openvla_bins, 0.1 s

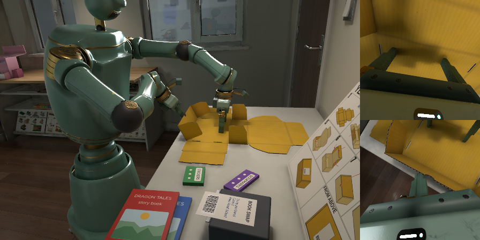R 12 -22 1088, 60 60 53, 44 30 -84, 0. L 183 19 1071, 1 92 38, -25 37 -89, 109. Base. Camera 440, -6 -93 -37

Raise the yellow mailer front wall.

118 126 127 128 128 128 0 128 128 128 128 128 128 254 128 128 128
